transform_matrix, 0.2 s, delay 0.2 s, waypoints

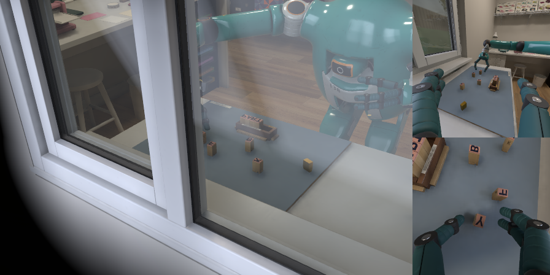R 629 -257 816, 6 50 -86, 95 24 21, 61, tips 0 -39 146, 12 40 147, -12 38 147. L 481 168 989, 33 -94 -7, -95 -32 -2, 126, tips 0 75 145, 12 -74 147, -12 -74 147. Camera 1596 551 1521, -67 -55 -50, -61 79 -5
right matrix: -0.313 0.948 0.061 0.629 0.831 0.242 0.500 -0.257 0.460 0.207 -0.864 0.816; gripper: 0.061; thumb: 0.000 -0.039 0.146; index: 0.012 0.040 0.147; middle: -0.012 0.038 0.147
left matrix: 0.004 -0.946 0.325 0.481 -0.073 -0.325 -0.943 0.168 0.997 -0.020 -0.070 0.989; gripper: 0.126; thumb: 0.000 0.075 0.145; index: 0.012 -0.074 0.147; middle: -0.012 -0.074 0.147

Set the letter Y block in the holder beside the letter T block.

right matrix: 0.193 0.931 0.310 0.629 0.865 -0.310 0.394 -0.257 0.463 0.192 -0.865 0.840; gripper: 0.060; index: 0.012 0.038 0.147
left matrix: 0.003 -0.946 0.325 0.481 -0.073 -0.325 -0.943 0.168 0.997 -0.021 -0.070 0.989
